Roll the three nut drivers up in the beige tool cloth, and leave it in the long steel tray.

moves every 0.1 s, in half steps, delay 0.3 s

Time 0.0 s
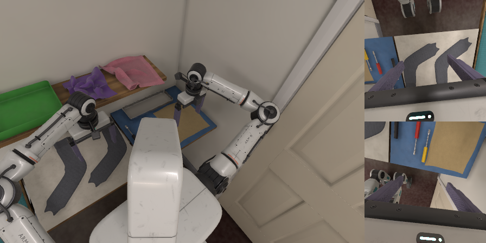C551 R529692408500600500575500567128e595641377 L438692358500600500426500433128e406636291

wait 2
R501500498500502500500
R499498497500506500500
R500496496500510500500
R499496495499514502500
R500494493499516502500
R499492490497520501500
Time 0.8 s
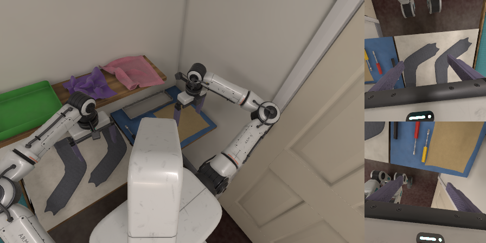C551 R529692408500600500578500562128e595641377 L438692358500600500426500433128e406636291

R500492488497524501500e502490492
R498492487499528502500e504488489
R499490486498532503500e504488489
R499488486496536502500e504490489
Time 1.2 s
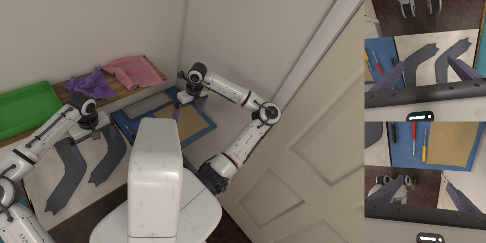C551 R528690405499600499587502549128e596640376 L438692358500600500426500433128e406636291

R499488483495540501500e504490489
R500486481495542501500e505490487
R501486479495546501500e507488485
R502486478495548501500
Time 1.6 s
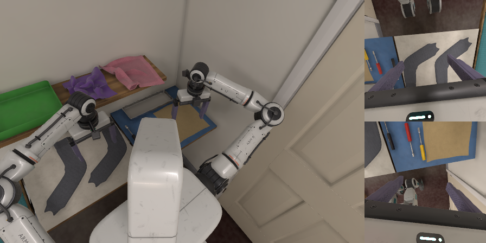C551 R528688402496600496598504522128e597637373 L438692358500600500426500433128e406636291

R500484477495552501500
R501484475492556502500
R502484473492558502500
R504484474490560501500
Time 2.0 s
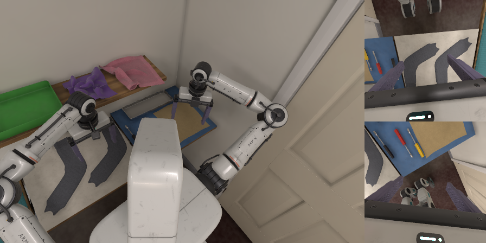C551 R528685398494600495599506489128e599635370 L438692358500600500426500433128e406636291

R502482473488562500500
R501482471488566500500
R502482469487568502500
R504482470486568501500e516494473
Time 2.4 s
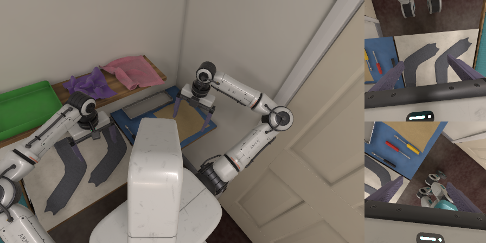C551 R529681391489599491580503440128e601633365 L438692358500600500426500433128e406636291

R504482470484570500500e514496476
R503482467481572500500e515496472
R503482467479574499500e516498470
R503482467478574498500e516500470
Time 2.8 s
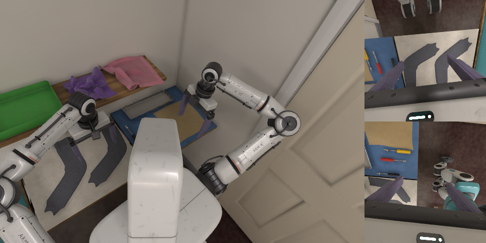C551 R529677384483598488539495408128e604631359 L438692358500600500426500433128e406636291

R502482466477574500500e517502468
R502482466475574499500e518504466
R502482469473572498500e517504468
R501482468471572499500e517506468
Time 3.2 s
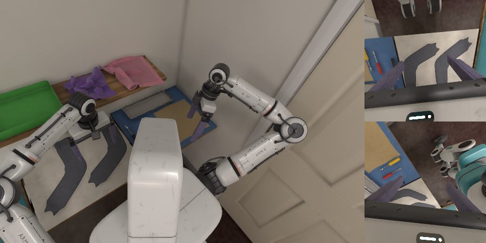C551 R530673378476596484491481402128e608631352 L438692358500600500426500433128e406636291

R501480468471572499500e518508466
R501480468469570498500e517510468
R501482468466568498500e517512468
R500482469463566499500e517514468
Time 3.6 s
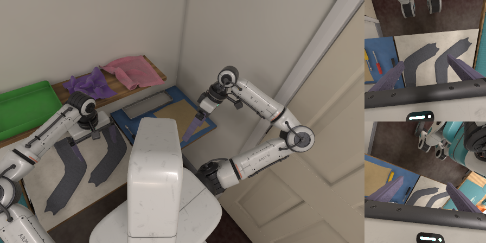C551 R530668370465591480437461433128e611632344 L438692358500600500426500433128e406636291

R500482469463564499500e516518470
R500482472462562498500e513518470
R500480472462560498500e513518470
R499480474462556498500e512516472
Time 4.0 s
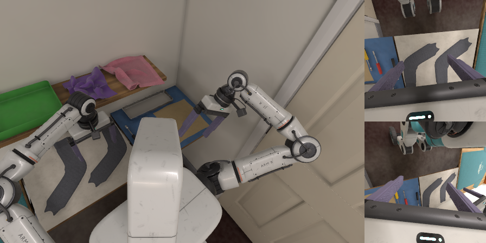C551 R530665363454585476416449483128e615635337 L438692358500600500426500433128e406636291

R499482474459552499500e513518475
R499482474459548499500e512520477
R500482477460546497500e509518477
R499482478462542498500e509520477
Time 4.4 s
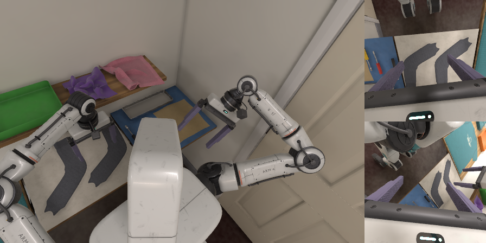C551 R530661358444579473417451528128e618639330 L438692358500600500426500433128e406636291

R501482479461540500500e510524480
R501482479463536499500e509522482
R500484481465532500500e506518483
R500486484465528500500e505518484
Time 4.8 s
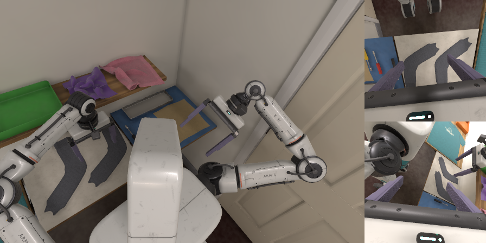C551 R530656352434569470436469570128e620644325 L438692358500600500426500433128e406636291

R502486485468526499500e505520487
R501486487471522499500e504516489
R501488487473520498500e504512486
R502490489475518499500e503514490
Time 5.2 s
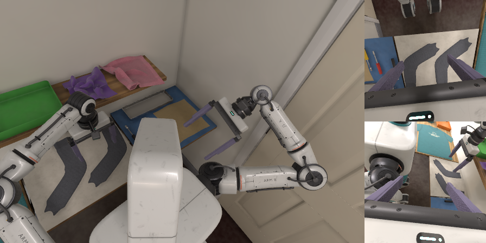C551 R530653349428562469451486586128e621648321 L438692358500600500426500433128e406636291

R501490491478514501500e504516493
R501492491481510500500e502510492
R501492494487508499500e501506494
R500494496489508498500e502506497
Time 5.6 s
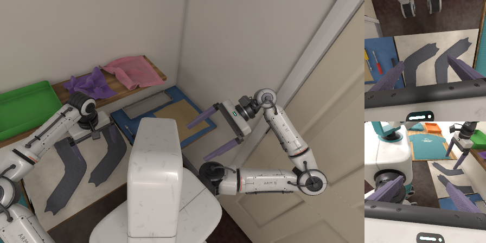C551 R530651347424556468463504593128e622652319 L438692358500600500426500433128e406636291

R500496496493506500500
R501498498496502500500
R500500500
hold
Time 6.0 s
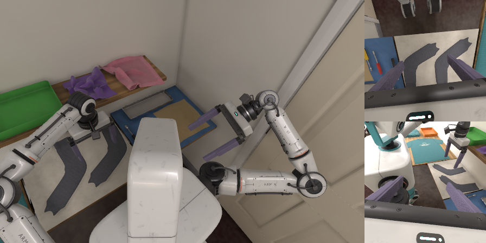C551 R530650345422554467469512594128e622653317 L438692358500600500426500433128e406636291

hold
hold
B500500507
B500500520
L498500499 B500500535
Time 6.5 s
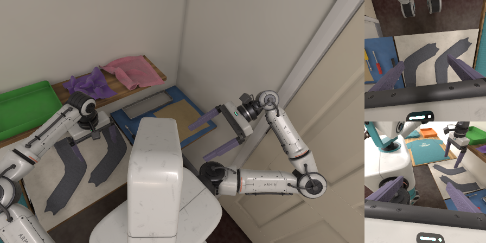C551 R530650345422554467469513594128e622652317 L438692358500600500426500433128e406636291

B500500548
R498500499 L498500499 B500500559
B500500566
B500500570
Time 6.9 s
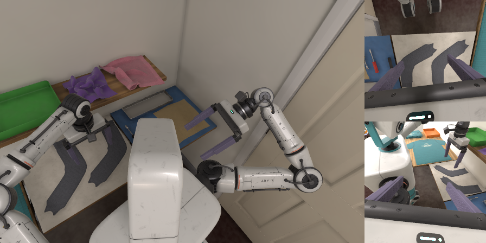C551 R523650347426554460460513591128e617652328 L431692351500600500432500426128e405636281

B500500571
B500500568
B500500562
B500500552
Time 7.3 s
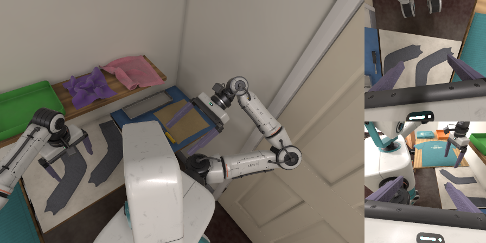C551 R510650348435554447444513582128e604652349 L418692335500600500447500415128e406636259

B500500540
B500500526
B500500512
R502500501 L501500503
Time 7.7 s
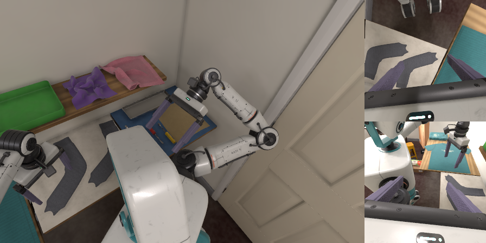C551 R497650347445554436430513570128e591652364 L409692317500600500463500407128e410636242

hold
hold
hold
hold
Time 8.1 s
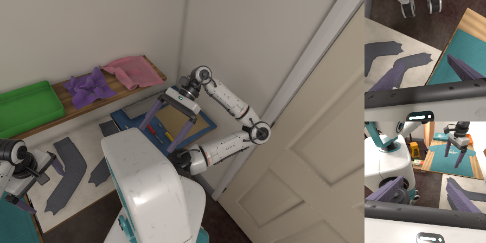C551 R494650346447554434428513568128e589652365 L407692314500600500466500406128e411636240

R498498503502500504500
R488490512511498513500
R478478522522496525500e489518533
R468460534532496540500e481532551
R461436542542496555500e475536557
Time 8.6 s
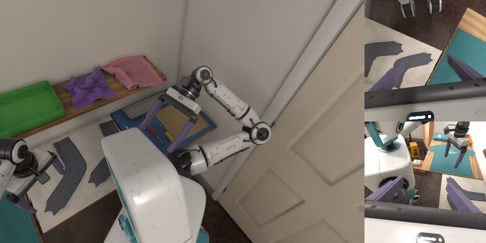C551 R493649347445554436427507568128e589653366 L407692314500600500466500406128e411636240

R459410545548496568500e463536566
R464382541550496576500e455538571
R477358535550496584500e444534574
R498344527546498586500e436530571
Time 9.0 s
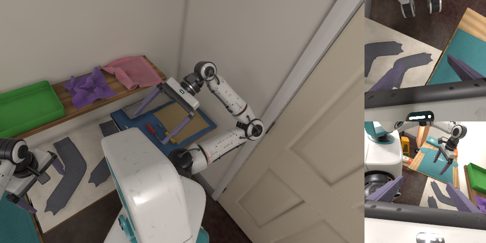C551 R487638355430549448429467563128e583660379 L407692314500600500466500406128e411636240

R519340519540500585500e438524561
R538350511533500578500e440512550
R545372506525500567500e449508539
R545402503518500552500e460504527
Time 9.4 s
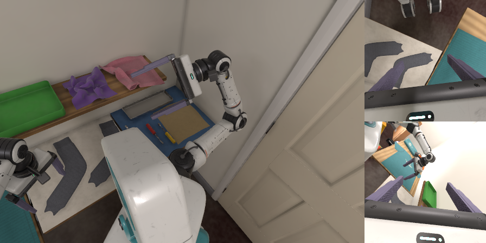C551 R485603362409511459474410534128e570666394 L407692314500600500466500406128e411636240

R534436502510500534500e474502517
R518468501504500516500e485500510
R504490500e492502505
hold
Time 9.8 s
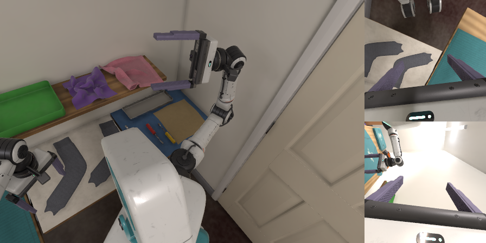C551 R493582363411483458509402520128e561667401 L407692314500600500466500406128e411636240

hold
hold
R501500498502500501500
R503496495504500505500
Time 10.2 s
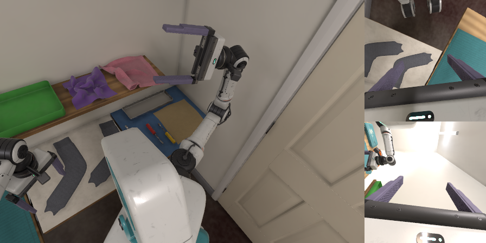C551 R494579363411480458513403519128e560667402 L407692314500600500466500406128e411636240

R509490489508498510500
R515484483512496514500e478498513
R523478477516496519500e466498517
R529474471521494524500e461494519
R537472469526494530500e455492520
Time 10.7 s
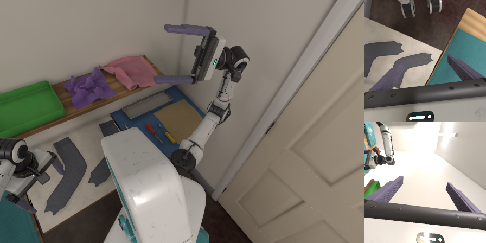C551 R496577361413477456520403513128e558667403 L407692314500600500466500406128e411636240

R547468465528494535500e447490522
R556466461529492541500e440486522
R564466459531492546500e432482520
R574466458531492553500e424476518
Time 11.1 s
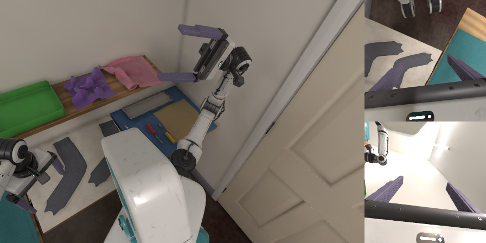C551 R503572355420469449537407499128e548666408 L407692314500600500466500406128e411636240

R585468460531490558500e422474514
R594472463529490561500e419464507
R603476468526490565500e413458501
R609484474523490567500e411452493
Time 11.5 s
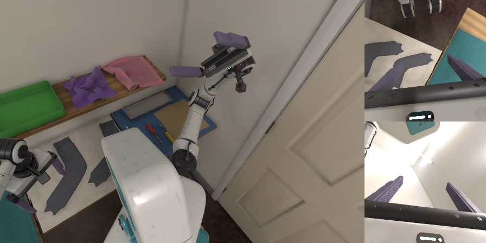C551 R518565346437457435568429481128e533661412 L407692314500600500466500406128e411636240

R614490482519490570500e411446484
R616496490515488572500e412442475
R614502501511486572500e415440467
R613508509505486573500e421434457
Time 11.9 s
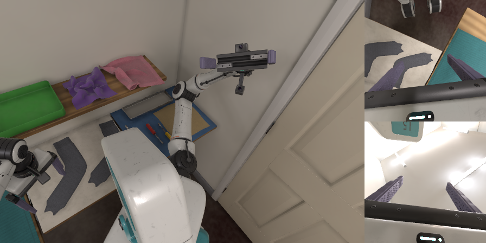C551 R544561339471446421596481477128e514650411 L407692314500600500466500406128e411636240

R613512514501486573500e428426445
R609516516497486571500e441420435
R604518520494486569500e454416426
R596514530485484563500e463418417
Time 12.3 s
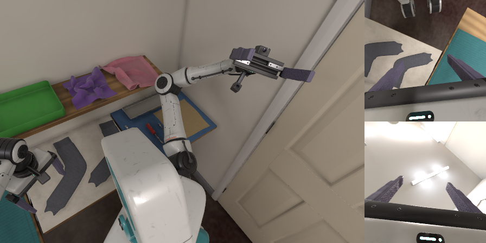C551 R569562340510445417592536487128e497636402 L407692314500600500466500406128e411636240

R583500548474484555500e475420413
R568484566464482541500e487428413
R550472576460480527500e495438415
R532468580462480517500e501450421
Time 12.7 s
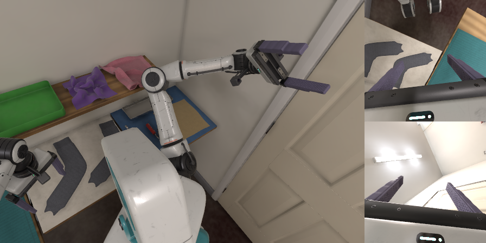C551 R588565345540450423570571490128e489618384 L407692314500600500466500406128e411636240

R517464578465480507500e505458429
R505462573468480502500e508464432
R496460565473482498500e510470436
R487460557477482496500e512474442
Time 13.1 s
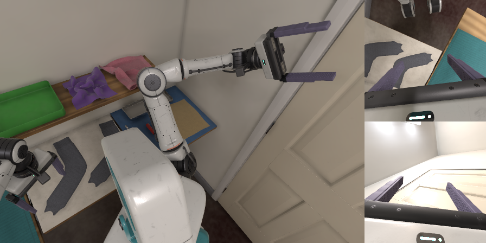C551 R598559362560441445557579477128e489606367 L407692314500600500466500406128e411636240

R481462547481484493500e509480447
R480468537485486491500e509484454
R481472528488488493500e509488461
R482476522490492494500e508490467
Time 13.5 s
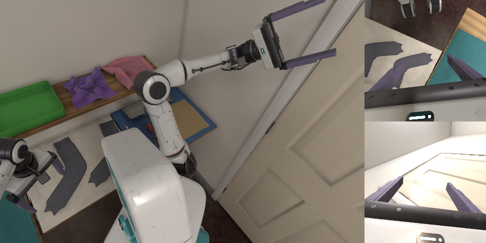C551 R596550375565432466562573471128e491600354 L407692314500600500466500406128e411636240

R484482516494494494500e507494476
R490488508496496495500e504496486
R495494504e500498493
hold
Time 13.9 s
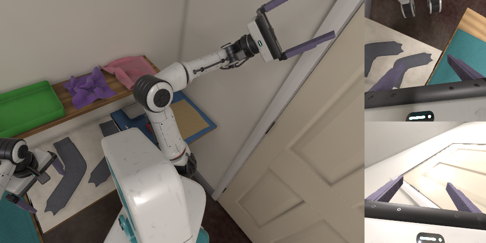C551 R592544381563426477568567470128e493598347 L407692314500600500466500406128e411636240

hold
hold
R500500504497500501500
R497500512492500502500
R495500525485500502500
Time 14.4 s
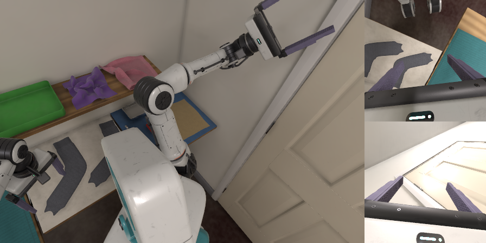C551 R591543382562425479569566469128e493598346 L407692314500600500466500406128e411636240

R491502539476500504500e475512503
R487506553467500508500e464516506
R481512563460502509500e459520503
R478522571453504509500e454522503
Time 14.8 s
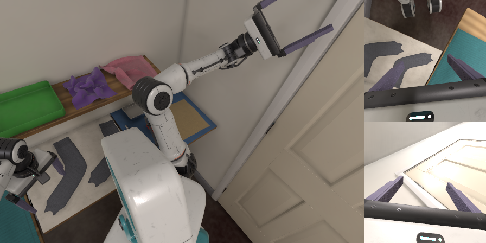C551 R591544387564424487567564462128e490599347 L407692314500600500466500406128e411636240

R477536577444504511500e450528502
R473548580438506510500e445534502
R471564576434508509500e443538501
R472578570429510509500e442542500
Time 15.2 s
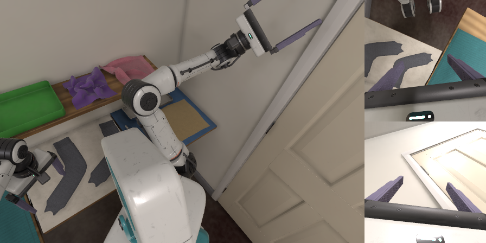C551 R586548403570430512562551440128e480604348 L408692314500600500466500406128e411636240

R471594560427512510500e442548500
R472608546426514511500
R475616534426514511500
R479630520427514512500
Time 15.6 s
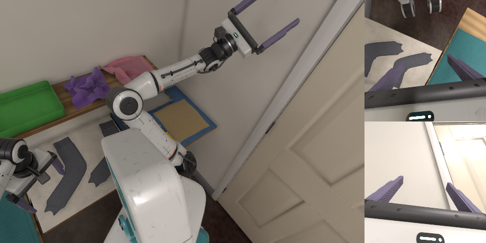C551 R581562416575445536554522419128e468613349 L407692314500600500466500406128e411636240

R491656507430512519500
R498674496436512525500
R497672482441510528500
R491658472445508525500e474544508
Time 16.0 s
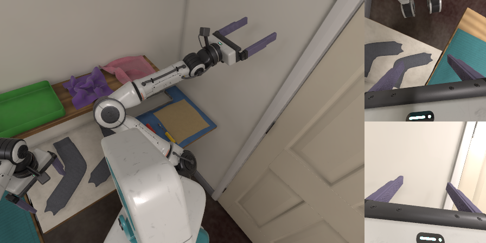C551 R576594423585482550545474415128e457625349 L407692314500600500466500406128e411636240

R489638463453508523500e478542510
R489618463460508520500e483536509
R488596465467506520500e489528507
R488572469475504515500e491524507
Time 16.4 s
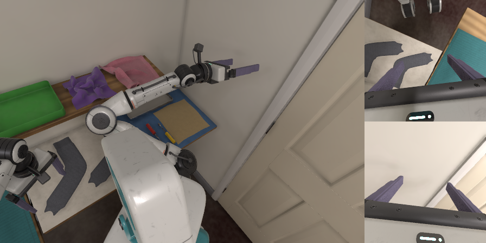C551 R574629417588518544546450427128e451635351 L407692314500600500466500406128e411636240

R490548478482502510500e495516504
R496528488490502508500e497508505
R499510495
R500502500500500500500
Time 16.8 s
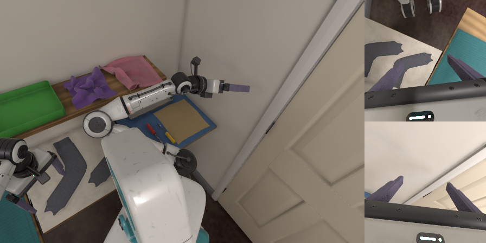C551 R571645410586535536550441436128e449641352 L407692314500600500466500406128e411636240

hold
hold
hold
R499504502499500502500
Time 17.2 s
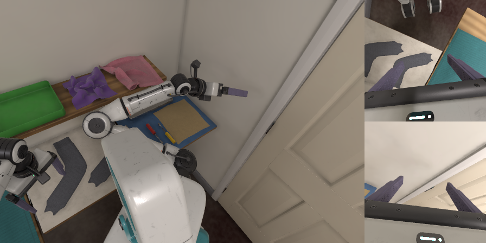C551 R571647410586537535551441437128e449642352 L407692314500600500466500406128e411636240

R495520504494498506500
R488542509489498510500e502492497
R481566512486498515500e503490495
R471586513481496519500e504486493
R460602509474494524500e506482494
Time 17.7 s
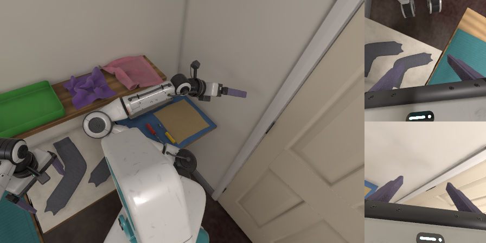C551 R570652411584542534554441440128e449641352 L407692314500600500466500406128e411636240

R449616500470494526500e508480491
R438626491466496529500e508480491
R426630479463496531500e511476490
R417630464460494532500e512472488
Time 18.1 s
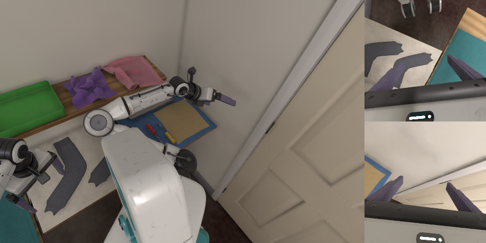C551 R562673413575561528565441452128e450638351 L408692314500600500466500406128e411636240

R408624447455494532500e512472488
R404612431452496530500e512472488
R405598417452496525500e514472488
R408582408453494523500e515472486
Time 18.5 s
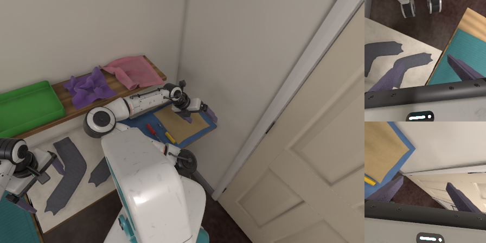C551 R541705403556583504581447475128e452634348 L407692314500600500466500406128e411636240

R412564401454494519500e515472486
R421546399454494514500e514474488
R431530401456494511500e515476490
R444518406460494509500e514480492
